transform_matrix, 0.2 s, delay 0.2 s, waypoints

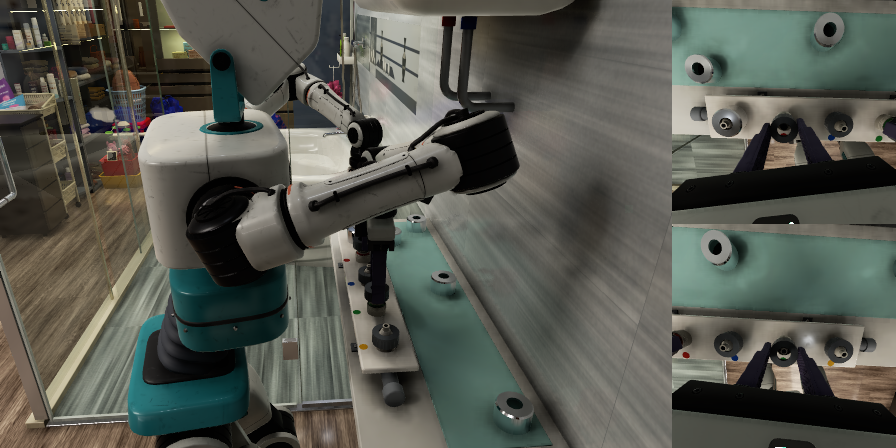R 321 -15 96, 0 0 -100, -27 -96 0, 48. L 361 201 97, 0 0 -100, 0 -100 0, 48. Base. Camera 40 -802 614, 22 88 -41, 97 -25 -1
right matrix: 0.964 -0.265 0.001 0.321 -0.265 -0.964 0.004 -0.015 -0.001 -0.004 -1.000 0.096; gripper: 0.048
left matrix: 1.000 -0.004 0.001 0.361 -0.004 -1.000 0.000 0.201 0.001 0.000 -1.000 0.097; gripper: 0.048
base: 0.000 0.000 0.000

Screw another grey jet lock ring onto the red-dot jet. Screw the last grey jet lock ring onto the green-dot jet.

right matrix: 0.964 -0.265 0.000 0.321 -0.265 -0.964 0.004 -0.015 -0.001 -0.004 -1.000 0.082; gripper: 0.038
left matrix: 1.000 -0.004 0.000 0.361 -0.004 -1.000 0.000 0.201 0.000 0.000 -1.000 0.083; gripper: 0.038
base: -0.001 0.000 0.000
